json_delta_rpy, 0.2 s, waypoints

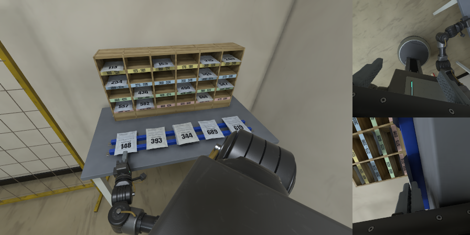R 567 -310 790, 72 -70 0, 0 0 -100, 3. L 300 119 1289, 0 0 -100, 0 -100 0, 110. Base. Head -57 39. Camera 97 -71 1402, 43 -65 -63, -83 -55 0

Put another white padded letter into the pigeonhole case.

{"right": {"position": {"x": 0.0, "y": 0.0, "z": 4.0}, "rotation": {"roll": 0.1, "pitch": 0.1, "yaw": 0.1}, "grip": 0.00}, "left": {"position": {"x": -0.3, "y": 0.1, "z": 0.2}}, "base": {"forward": 0.0, "left": -0.2, "turn_left": 0.0}, "head": {"pan": 0.2, "tilt": 0.0}}
